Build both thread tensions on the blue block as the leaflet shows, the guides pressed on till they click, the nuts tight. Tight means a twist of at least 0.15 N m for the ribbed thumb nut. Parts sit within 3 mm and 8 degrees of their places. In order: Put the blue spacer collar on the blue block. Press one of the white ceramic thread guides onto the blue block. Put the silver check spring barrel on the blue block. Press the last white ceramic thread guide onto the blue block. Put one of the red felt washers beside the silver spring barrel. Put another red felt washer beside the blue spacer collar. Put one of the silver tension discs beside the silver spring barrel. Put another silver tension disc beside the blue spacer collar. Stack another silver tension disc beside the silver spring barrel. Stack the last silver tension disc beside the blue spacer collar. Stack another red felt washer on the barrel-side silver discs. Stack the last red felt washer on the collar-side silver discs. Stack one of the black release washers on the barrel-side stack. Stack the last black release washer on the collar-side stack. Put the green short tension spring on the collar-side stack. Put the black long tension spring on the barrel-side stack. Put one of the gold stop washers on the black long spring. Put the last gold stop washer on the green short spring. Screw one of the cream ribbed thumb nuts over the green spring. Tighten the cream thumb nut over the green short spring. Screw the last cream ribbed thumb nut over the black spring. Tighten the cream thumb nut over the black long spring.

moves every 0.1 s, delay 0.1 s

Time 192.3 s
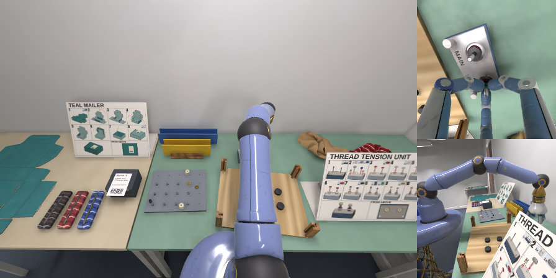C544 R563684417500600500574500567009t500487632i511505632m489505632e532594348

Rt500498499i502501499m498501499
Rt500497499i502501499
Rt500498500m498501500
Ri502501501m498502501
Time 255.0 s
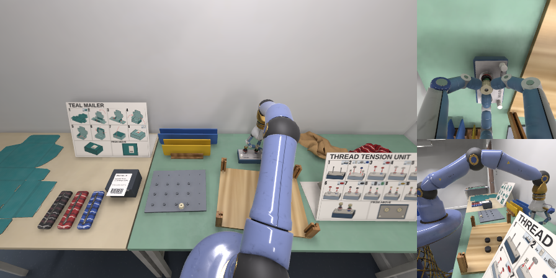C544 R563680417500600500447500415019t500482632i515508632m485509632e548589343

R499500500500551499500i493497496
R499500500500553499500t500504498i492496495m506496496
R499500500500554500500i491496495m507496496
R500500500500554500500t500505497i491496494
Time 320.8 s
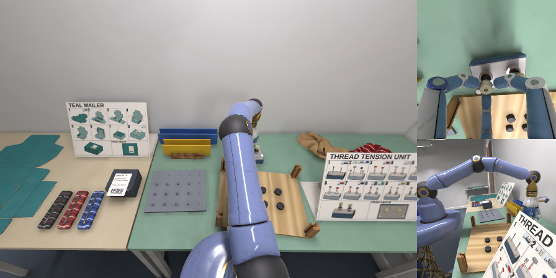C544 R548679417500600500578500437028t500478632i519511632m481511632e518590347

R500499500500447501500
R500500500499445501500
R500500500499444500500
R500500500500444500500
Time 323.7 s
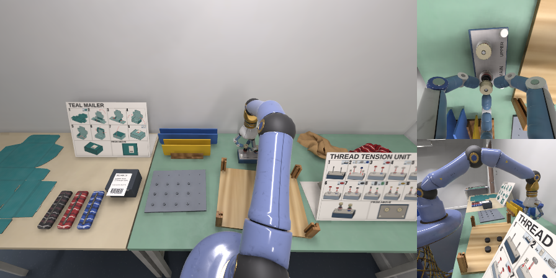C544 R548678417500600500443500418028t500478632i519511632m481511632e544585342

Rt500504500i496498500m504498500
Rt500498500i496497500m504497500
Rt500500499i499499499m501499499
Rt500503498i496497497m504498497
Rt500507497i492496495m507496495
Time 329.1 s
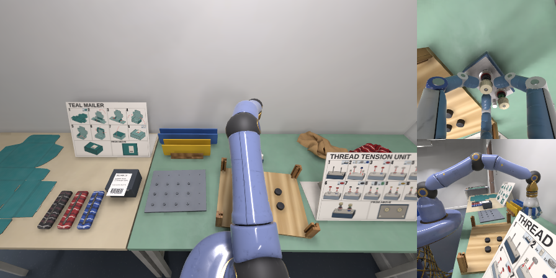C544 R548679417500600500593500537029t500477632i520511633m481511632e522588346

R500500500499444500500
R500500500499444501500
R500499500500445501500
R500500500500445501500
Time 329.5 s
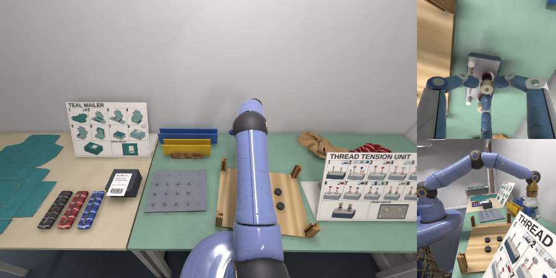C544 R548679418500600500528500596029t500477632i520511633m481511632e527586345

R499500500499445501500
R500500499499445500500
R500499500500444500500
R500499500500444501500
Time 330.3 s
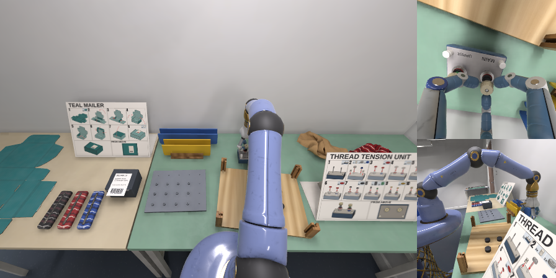C544 R548679418501600500403500524029t500477632i520511633m481511632e537585343

R500500500499445501500
R500500500500445500500
R500500500500445500500
R500499500500448501500
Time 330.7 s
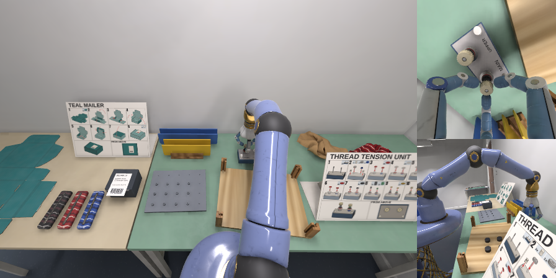C544 R548679417500600500416501446029t500477632i520511633m481511632e542585343

R500500500500467501500
R500500500500487500500
hold
hold
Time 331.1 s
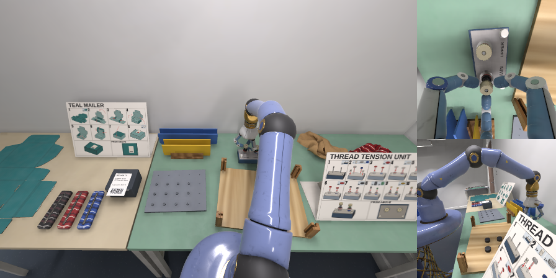C544 R548679418500600500444500417029t500477632i520511633m481511632e545586342

hold
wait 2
R500501500
hold
hold
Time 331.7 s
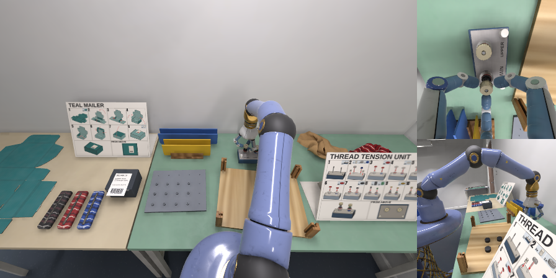C544 R548679418500600500443500418029t500477632i520511633m481511632e545586342

hold
Rt500506500i496498500m504498500
hold
Ri496498500m504498500
Rt500499500i496497500m504498500
Rt500498500i496497500m500501500
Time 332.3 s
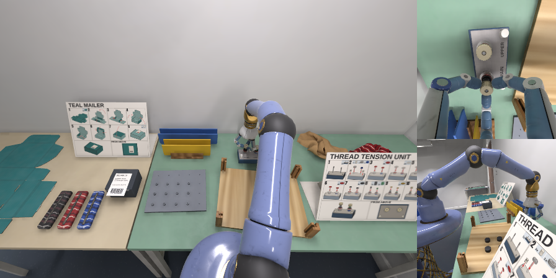C544 R548679418500600500443500418021t500482633i516509633m484509633e545586342

Rt500502499i498499498m503499498
Rt500506497i494497495m506496495
Ri493496494m508496495
R500499500500512500500
R500499499500532500500e490497501
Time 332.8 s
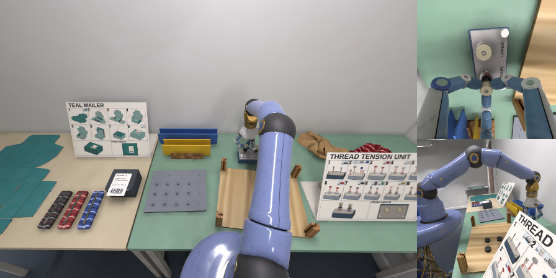C544 R548679417500600500443500418019t500482632i515508632m485509632e545586342

R500499499500547500500i492497496m507496496
R501499499500553499500t500505497i491497495m508495495
R501499499500553499500t500506496i490497494m509494494
R500499499500553499500t500507496i490496494m510494494
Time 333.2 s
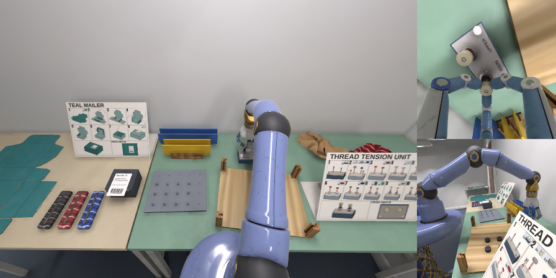C544 R548679417500600500407500463018t500483632i514507632m485509632e540585343

R500499499501553500500t500506496
R501499499501554500500
R501499499500553499500
R501499500500553499500m510493493
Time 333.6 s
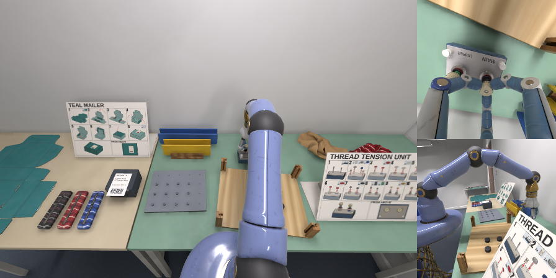C544 R548679417500600501408500539018t500483631i514507632m485509632e536584343

R500499500500553499500i490496494
R501499499500554500500
R501499499501553500500i490497494
R501498499501553499500
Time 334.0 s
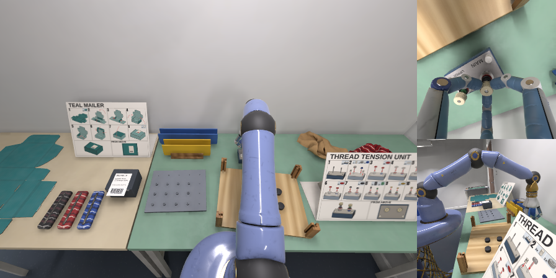C544 R548679417500600500461500592018t500483631i515507632m486509632e532585344

R501498499500553499500
R501499500500553500500
R501498500501550500500
R501498500501544499500
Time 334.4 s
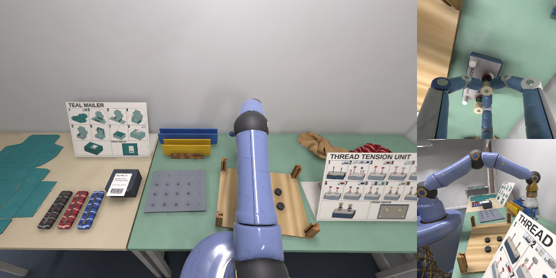C544 R548679417500600500536500593018t500483631i515507632m486509632e527586345

R501498499500539499500i488498494
R501498499500537500500
R501498500500536500500t500505497i489500494m507493494
R501498500501536499500t500506497i488500494m508492494
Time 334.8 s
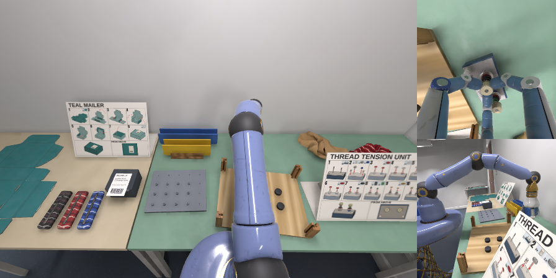C544 R548679417500600500578500562018t500483631i516506632m487510632e524587345

R501498500501537499500i487500493m508492493
R501498500500537500500t500506496
R501498500500537500500
R501498499500537499500
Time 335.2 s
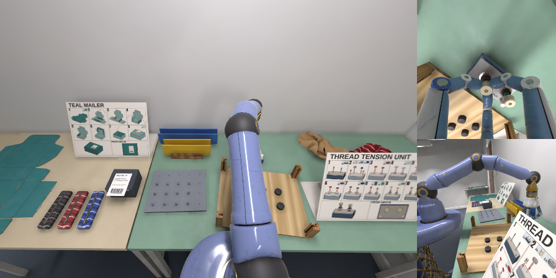C544 R548679418500600500600500508018t500483632i516506632m487510632e522589346

R501498499501537499500
R501498500501537500500i487502494m507490493e491504501
R501498500500529500500
R501498500500515500500t500507496m505488493
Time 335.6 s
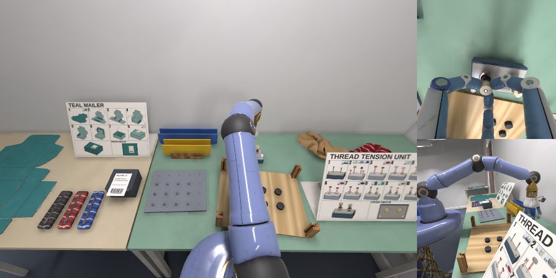C544 R548680418500600500590500456017t500482632i514507632m488511632e519590346

hold
hold
R501498501500508500500
R501498501500514500500i490499495m504487493
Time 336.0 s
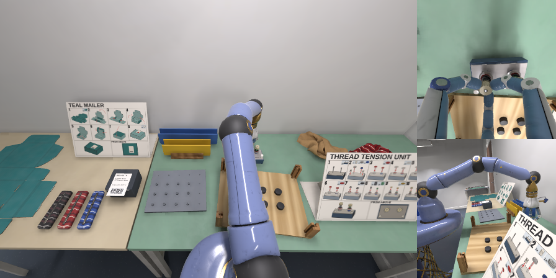C544 R548680417500600500583500445017t500482632i514508632m489511632e518590347

R501498500500511500500
hold
hold
R501498501500513499500m504486492
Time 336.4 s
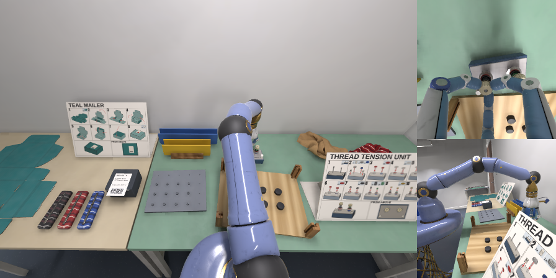C544 R548680417500600500576500434017t500482632i514508632m489511632e517591347

R501498501500526499500
R501498501500532500500
R500498500500533500500t500508495i492500497m505485492
R499498500500533500500
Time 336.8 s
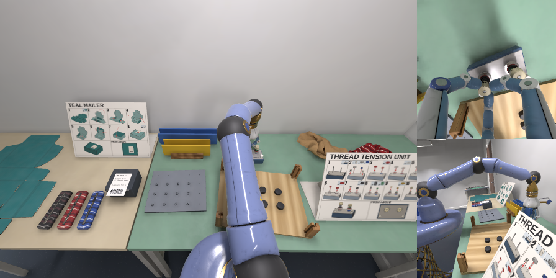C544 R548680418500600500553500415017t500482632i511507631m488512632e516592347

R498498500500531500500i495501498
R499498501500520500500
hold
hold
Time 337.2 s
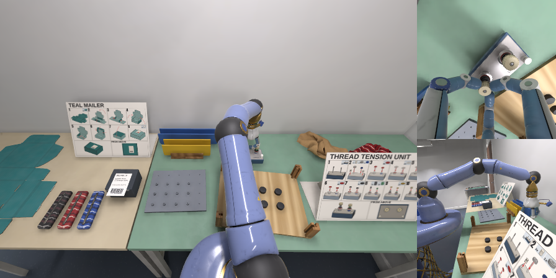C544 R548680417500600500516500401017t500482632i511509632m489513632e515593347

hold
R500498501500507500500
R500498501500513500500
R500498501500511500500
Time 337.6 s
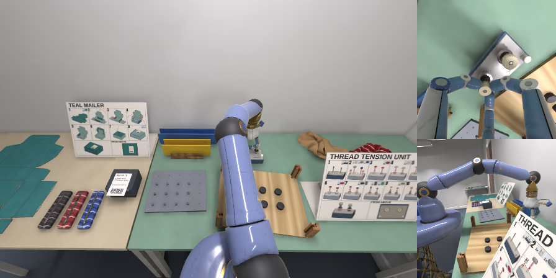C544 R548680417500600500515500401017t500482632i511509632m489513632e514593347

hold
Rt500509494i496499498
hold
Rt500507496i497499499m504490494
Rt500502499i499500500m501496499
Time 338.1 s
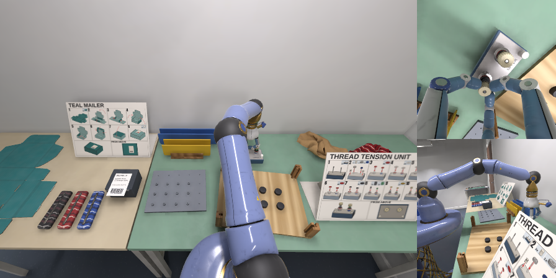C544 R548680417500600500502500400017t500482632i511508631m489513632e514593347

Rt500499500i500501500m499500500
Rt500498500i501501500
Rt500498500i502501500m498499500
Rt500497500i502501499m497499499
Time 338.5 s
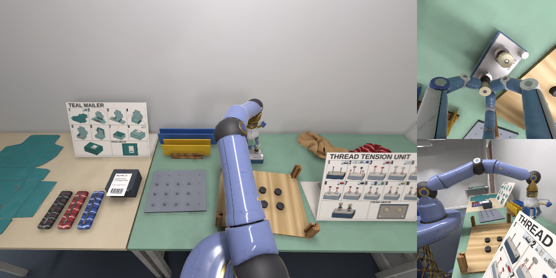C544 R548679417500600500502500400020t500481632i512509632m488516633e514593347

Rt500494500i506504499m493501499
Rt500496500i507503500m492501499
Ri506502501m493498500
Ri504501501
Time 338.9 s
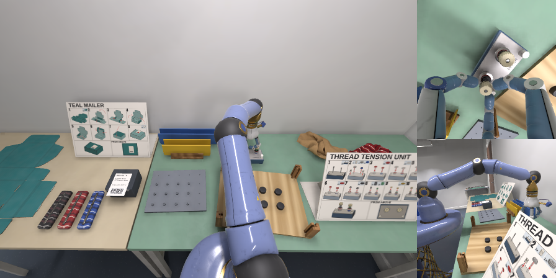C544 R548679418500600500502500400028t500476632i516511631m484516632e514593347

R500500500500496500500
R500500500500477500500m500499500
R500499500500456500500
R500499500499445500500
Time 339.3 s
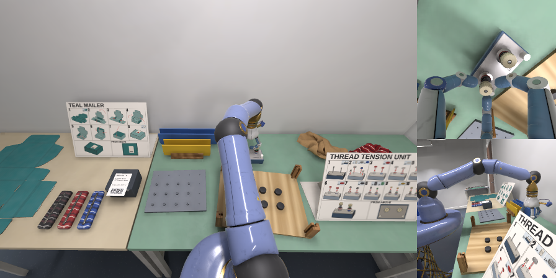C544 R548679418500600500516500401034t500475632i521513632m479513632e515593347

R500499500499443501500
R500500500499443501500
R500499500500443501500e506495498
R499499500500443501500
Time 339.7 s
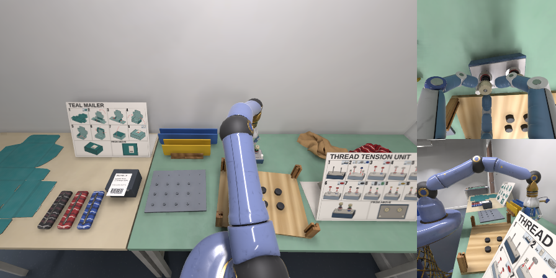C544 R548679418500600500582500443034t500475632i521513632m479513632e519590347

R500500500500447500500
R500500500500466500500
hold
hold
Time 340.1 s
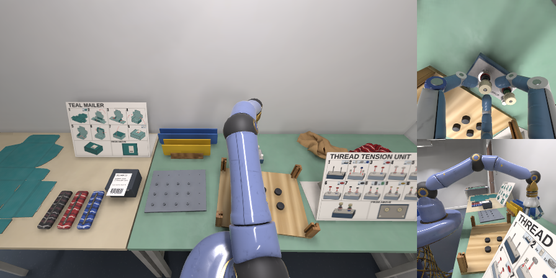C544 R548679418500600501600500510034t500475632i521513632m479513632e521588346

hold
Rt500503500i498498500m502498500
Rt500505500i496497500m504497500
hold
Rt500504500i496498500m504498500
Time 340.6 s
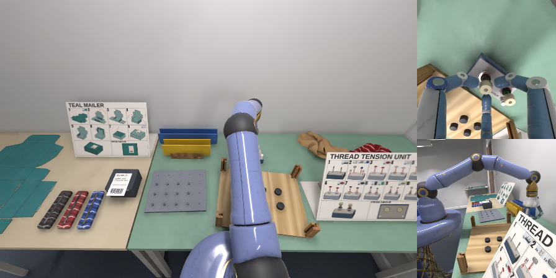C544 R548679418500600500599500511029t500478632i519511632m480511632e521588346

Rt500503500i496498500m504498500
Rt500503500i496498500m504498500
Rt500498500i496497500m499500500
Rt500501499i498499499m502498499
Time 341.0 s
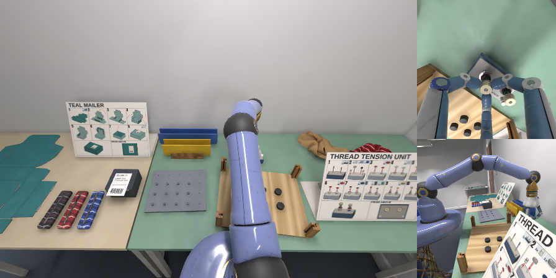C544 R548679418500600500599500511021t500481633i515509633m484509633e521588346

Rt500504497i495497496m506496496
Rt500506497i493496495m509495495
R500500500500502500500m508496495
R500500500500512500500m507496496
R500500500500524500500
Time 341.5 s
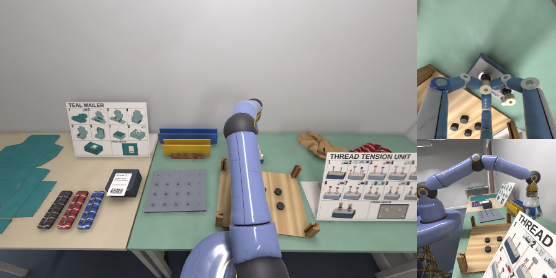C544 R548679418500600500600500508019t500481632i514508632m485509632e521588346

R500500500500531500500
R500500500500533500500i493498496m505495496
R500500500500532500500
R500500500500530499500
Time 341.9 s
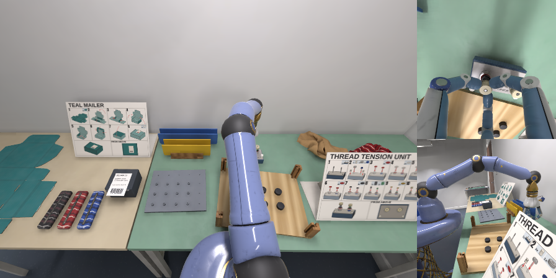C544 R548679418500600500594500465018t500482632i515505632m487511632e519590346

R500499500500519499500i491502496m504491496
Rt500505497i489502495m504489495
Rt500506497i488502494m505487494
Rt500506496i487502494m505486493
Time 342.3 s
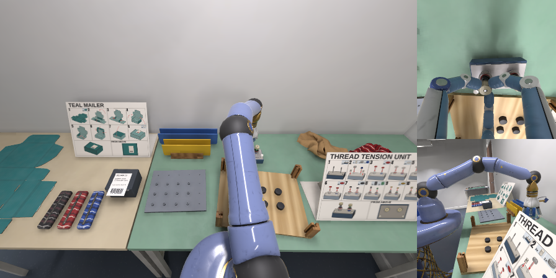C544 R548679418500600500584500445018t500482632i515504632m488513632e518591347

R500500499500502500500i487503494
R500500499501508500500m505485493
R500500500501513500500
R500499500500511500500
Ri490499494m503485493
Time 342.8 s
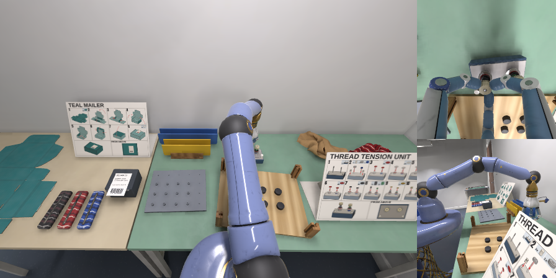C544 R548679418500600500578500438018t500481632i513508632m488512632e518590347

hold
hold
Rt500504498i495499497m503495497
Rt500501500i499500500m501500500
Rt500499500i501500500m499501500
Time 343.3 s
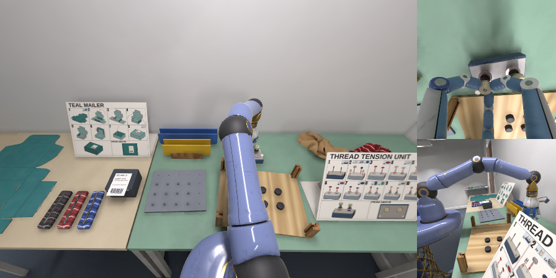C544 R548679417500600500576500435018t500481632i513508631m488512632e518591347

Rt500498500i501501500m498500500
Rt500497500i501501500m497500500
Rt500497500i502502500m497501500
Rt500495500i507504500m493501500
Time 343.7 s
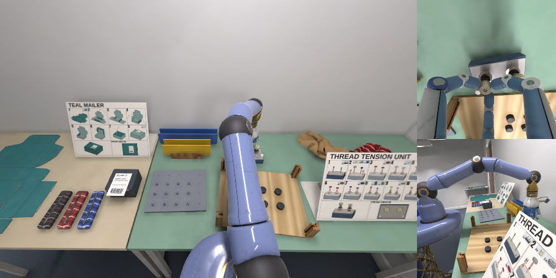C544 R548679418500600500575500434023t500478632i515509632m486513632e518591347

R500500500t500497500m493500500
hold
Rm497499500
hold
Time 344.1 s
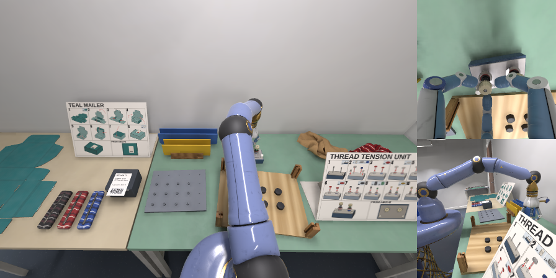C544 R548679418500600500575500434034t500475632i521512632m479513632e518591347

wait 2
R500491500
R500481500t500498500i503501500m498501500
R500470499t500492502i507504502m493504502
R500464496
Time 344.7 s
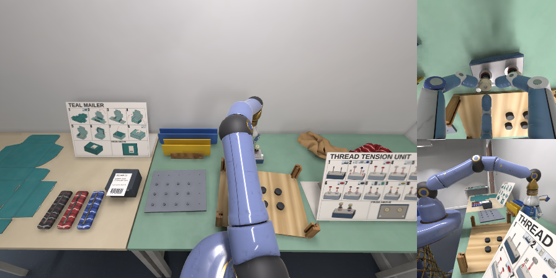C544 R548675418500600500575500434035t500474632i522513632m478513632e518589346

R499459490
R497459482t500499500m498501500
R496464474
R496471471
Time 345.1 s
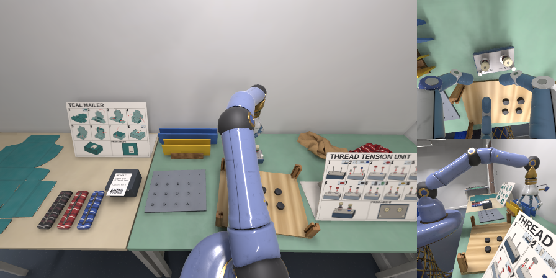C544 R547659414500600500575500434050t500467634i528516634m472517634e516578341

R496479475
R497485482
R498492490
hold
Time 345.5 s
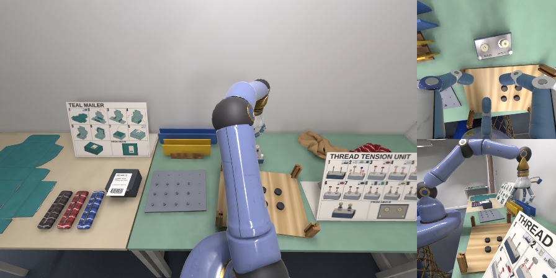C544 R546650404500600501575500434050t500467634i528516634m471517634e512567332

hold
hold
hold
hold
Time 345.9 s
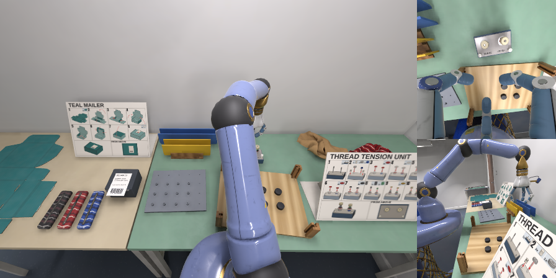C544 R546649403500600500575500434050t500467634i528516634m471517634e512566332

hold
hold
hold
hold
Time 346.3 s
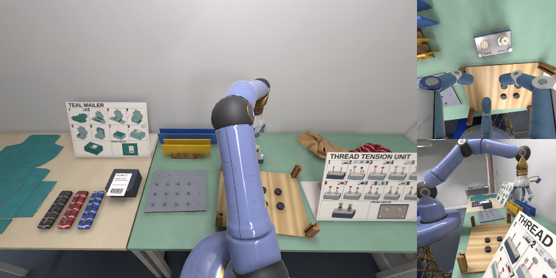C544 R546649403500600500575500434050t500467634i528516634m471517634e512566332

hold
hold
hold
hold
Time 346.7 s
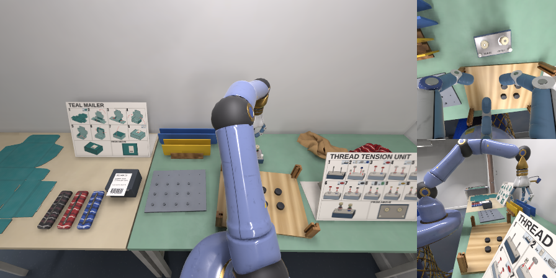C544 R546649403500600500575500434050t500467634i528516634m471517634e512566332

done
